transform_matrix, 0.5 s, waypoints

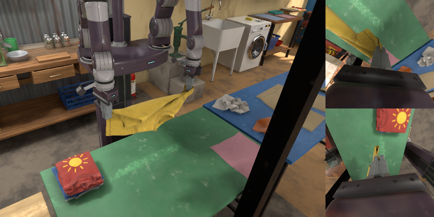R 362 -274 1180, -1 0 -100, -99 -17 1, 5. L 362 160 1181, 1 -1 -100, -50 86 -1, 3. Base. Camera 1072 -572 1709, -65 53 -55, 60 80 6
right matrix: 0.170 -0.985 -0.006 0.362 -0.985 -0.170 -0.003 -0.274 0.002 0.007 -1.000 1.180; gripper: 0.005
left matrix: -0.864 -0.504 0.006 0.362 -0.504 0.864 -0.008 0.160 -0.002 -0.010 -1.000 1.181; gripper: 0.003
base: 0.000 0.000 0.000

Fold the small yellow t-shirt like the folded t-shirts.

right matrix: 0.171 -0.985 -0.004 0.362 -0.985 -0.171 -0.005 -0.277 0.005 0.005 -1.000 1.180; gripper: 0.002
left matrix: -0.862 -0.507 0.010 0.361 -0.507 0.862 0.000 0.159 -0.009 -0.005 -1.000 1.182; gripper: 0.000
base: -0.001 0.000 0.000
